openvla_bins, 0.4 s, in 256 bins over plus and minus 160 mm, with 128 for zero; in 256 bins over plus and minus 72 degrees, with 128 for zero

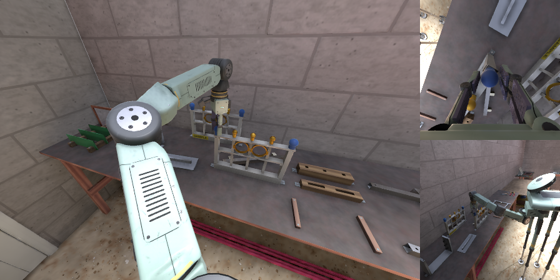R 35 -50 639, 0 82 57, -23 -55 80, 40. Base. Head 4 35. Camera 559, 0 -82 -57

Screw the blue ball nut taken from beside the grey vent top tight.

128 128 128 128 160 150 1 128 128 128 128 128
